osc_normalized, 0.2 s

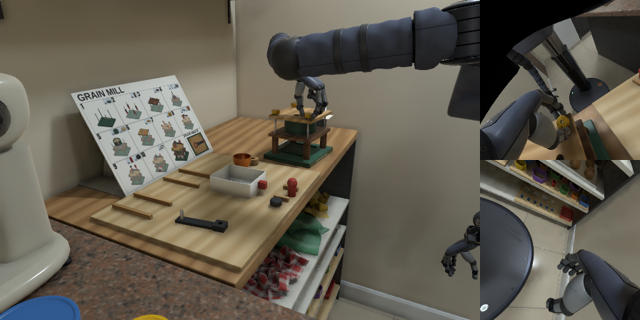R 96 -290 488, -37 0 -93, 93 0 -37, 60, tips 15 9 125, 21 84 126, 4 85 125, -12 85 122, -28 87 109. L 498 119 1070, 1 0 -100, 93 36 1, 22, tips 16 -28 124, 24 -65 125, 6 -66 125, -10 -42 56, -22 -42 51. Camera -155 956 1308, 71 -61 -35, -65 -76 -1

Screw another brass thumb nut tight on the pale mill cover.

[0.000, 0.000, 0.000, 0.000, 0.000, 0.000, -0.25, 0.000, 0.000, 0.000, 0.000, 0.000, 0.000, 0.000, 0.000, 0.000, 0.000, 0.000, 0.000, 0.000, 0.000, 0.000, 0.002, -0.002, 0.000, 0.001, -0.002, 0.251, 0.49, 0.000, 0.000, 0.000, 0.000, 0.000, 0.000, 0.000, 0.000, 0.000, 0.000, 0.000, 0.000, 0.000, 0.000, 0.000]
